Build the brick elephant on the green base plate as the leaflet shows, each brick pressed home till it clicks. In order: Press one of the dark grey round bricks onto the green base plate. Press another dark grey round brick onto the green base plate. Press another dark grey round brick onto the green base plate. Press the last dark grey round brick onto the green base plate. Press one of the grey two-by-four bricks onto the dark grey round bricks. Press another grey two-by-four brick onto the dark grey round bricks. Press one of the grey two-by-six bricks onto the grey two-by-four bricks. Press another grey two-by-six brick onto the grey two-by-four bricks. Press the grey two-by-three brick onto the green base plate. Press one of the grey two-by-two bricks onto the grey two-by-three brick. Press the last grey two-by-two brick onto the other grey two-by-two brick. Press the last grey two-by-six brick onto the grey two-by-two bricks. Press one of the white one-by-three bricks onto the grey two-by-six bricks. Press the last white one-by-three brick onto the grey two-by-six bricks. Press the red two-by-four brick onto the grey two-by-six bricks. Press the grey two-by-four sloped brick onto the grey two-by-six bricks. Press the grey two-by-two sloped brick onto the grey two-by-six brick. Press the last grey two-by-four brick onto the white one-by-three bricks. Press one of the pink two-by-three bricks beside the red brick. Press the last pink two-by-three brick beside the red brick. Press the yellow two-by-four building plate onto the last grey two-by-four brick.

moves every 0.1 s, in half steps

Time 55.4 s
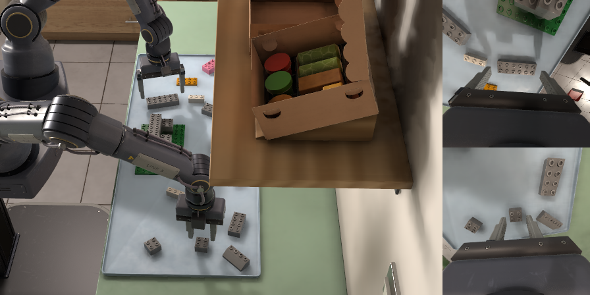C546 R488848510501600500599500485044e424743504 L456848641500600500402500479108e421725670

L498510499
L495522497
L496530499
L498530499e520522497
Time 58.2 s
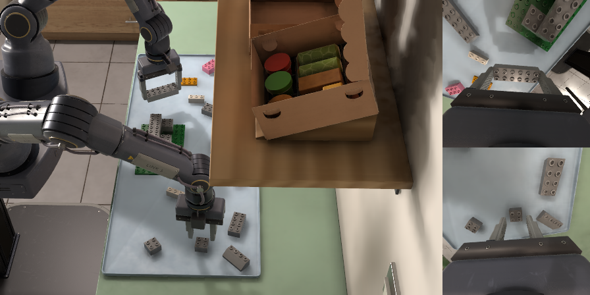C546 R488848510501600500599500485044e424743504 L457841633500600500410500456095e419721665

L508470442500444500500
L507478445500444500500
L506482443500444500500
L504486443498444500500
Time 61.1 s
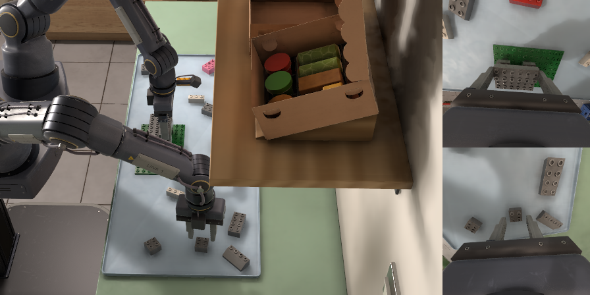C546 R488848509501600500599500485044e424743504 L462843601500600500498500400095e423724635

L496508501
L496506501
hold
L499504502
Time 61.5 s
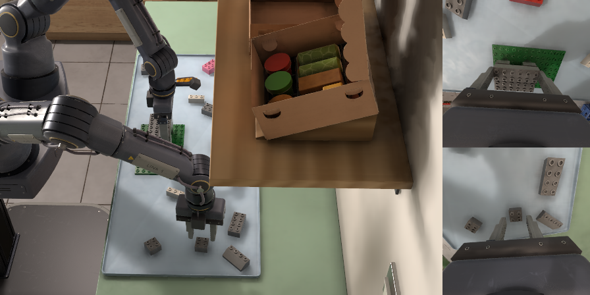C546 R488848509501600500599500485044e424743504 L461844601500600500498500400095e424724634

L499506502
L499510502
L498516500500500500500
L498520500
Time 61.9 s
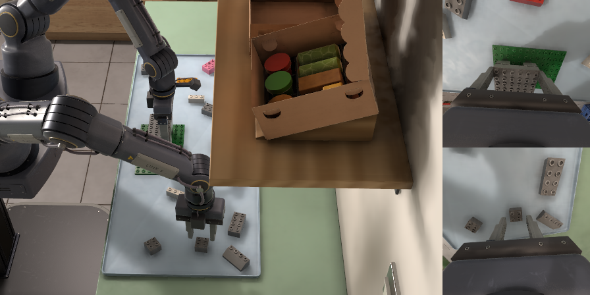C546 R488848510501600500599499485044e424743504 L461845601500600500498500400095e424725634

L498520500
L498516500
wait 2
L498508500
L498500500500500500514
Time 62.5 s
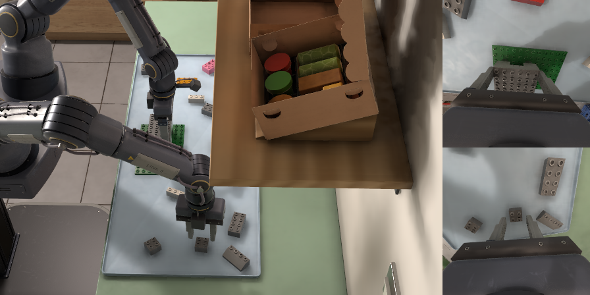C546 R488848510501600500599500485044e424744504 L461845601500600500498500400095e425725633

L498498500500500500512
hold
hold
hold
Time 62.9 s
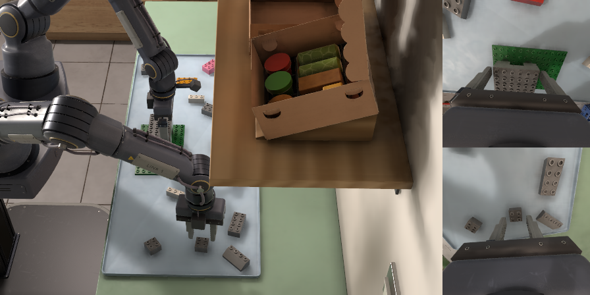C546 R488848509501600500599500485044e424743504 L461845601500600500498500400107e424725633

hold
L498496500
L499486502
L501474506500502500500
L516464521500506500500
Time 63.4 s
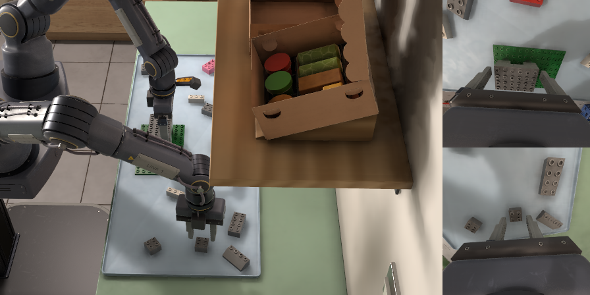C546 R488848509501600500599500485044e424743504 L462843601500600500497500400107e423724634

L533460541500510500500
L554472565500516500500
L566490580500520500460
L572504589500522500460
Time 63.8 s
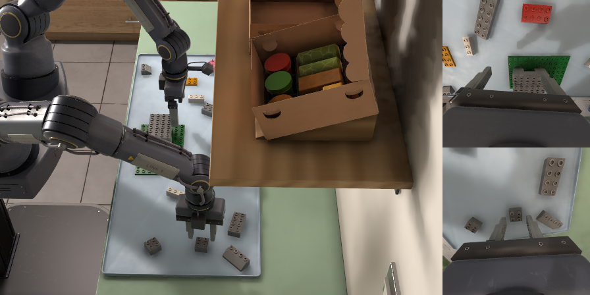C546 R488848509501600500599500485044e424743504 L470837610500600500489500401107e425724644

L572510589500524500460
L572512587500524500500
L573512587500522498460
L573514587500522498460
